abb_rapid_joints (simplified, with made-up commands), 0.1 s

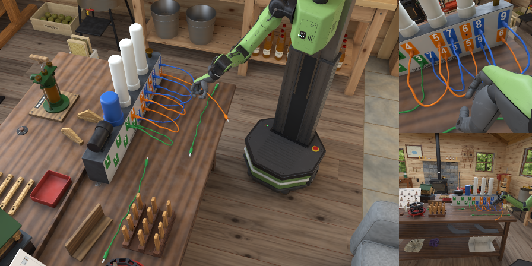R joints 10 25 114 -95 118, 538 -341 931, 67 20 -72, -10 -93 -35, 9, tips 17 29 106, 18 64 107, 7 43 74, -10 40 66. Torso joints 726. Base. Camera 1707 456 2345, -54 -36 -76, -56 83 0
MoveAbsJ [10.5,25.2,113.5,-94.8,118.1], v10, fine, tool0;
g_MoveTo 9.2;
Set_thumb [17.5,29.5,106.3];
Set_index [17.9,63.9,107.5];
Set_middle [6.6,43.4,73.7];
Set_ring [-10.0,40.5,65.6];
Set_torso [726.3];
Set_base [0.0,0.0,0.0];

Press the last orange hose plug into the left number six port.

MoveAbsJ [8.8,25.1,115.2,-93.6,114.0], v80, fine, tool0;
g_MoveTo 9.6;
Set_thumb [17.5,29.3,106.4];
Set_index [18.0,63.7,107.4];
Set_middle [6.6,43.5,73.8];
Set_ring [-10.0,40.1,65.3];
Set_base [-0.2,0.0,0.0];
